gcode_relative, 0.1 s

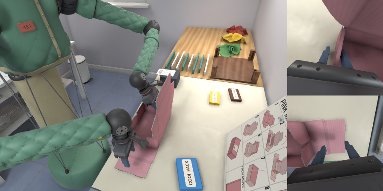R 777 -115 63, 2 8 -100, 38 -92 -6, 60. L 712 224 31, 54 17 -82, 29 -96 -1, 34. Base. Camera 1113 -410 699, -50 62 -61, 80 59 -6

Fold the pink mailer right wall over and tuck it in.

T1 G91 G1 X1.2 Y-0.9 Z-8.9 A-0.1 B0.8 C-1.1 S60.0
